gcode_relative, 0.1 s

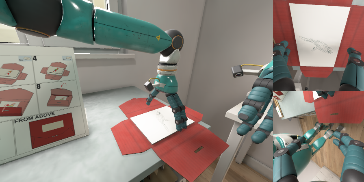R 341 -210 850, -30 62 -73, 31 -66 -68, 80, tips 0 -49 146, 12 48 147, -12 48 147. L 506 -94 767, 0 1 -100, 87 49 1, 126, tips 0 87 139, 12 -85 140, -12 -85 140. Base. Head 0 20. Camera 191 0 969, 94 0 -34, 0 -100 0

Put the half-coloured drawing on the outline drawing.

T1 G91 G1 X0.0 Y0.0 Z0.0 A0.0 B0.0 C0.0 S80.6
T2 G91 G1 X-0.9 Y6.2 Z17.6 A0.0 B0.0 C-0.2 S126.1
